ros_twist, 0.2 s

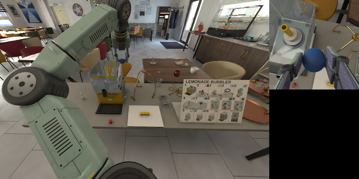R 791 -27 386, 44 1 -90, 3 -100 0, 44. Base. Camera 241 -14 577, 77 -13 -62, -16 -99 0

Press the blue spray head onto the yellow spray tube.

twist: {linear: {x: 0.125, y: 0.192, z: 0.015}, angular: {x: 0.00, y: -0.01, z: 0.27}}
gripper: {position: 0.035}
cmd_vel: {linear: {x: 0.000, y: 0.000}, angular: {z: 0.00}}
